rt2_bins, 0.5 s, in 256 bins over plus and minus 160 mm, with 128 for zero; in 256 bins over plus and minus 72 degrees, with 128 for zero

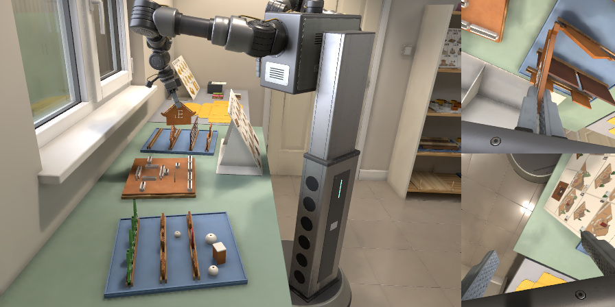R 372 -105 345, 0 0 -100, 0 100 0, 110. L 465 340 231, -14 -32 -94, 91 -42 1, 5. Base. Camera -851 1136 636, 71 -59 -38, -63 -77 3

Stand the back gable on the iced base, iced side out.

0 128 128 128 128 128 128 0 69 183 109 128 128 66 255 128 128 128
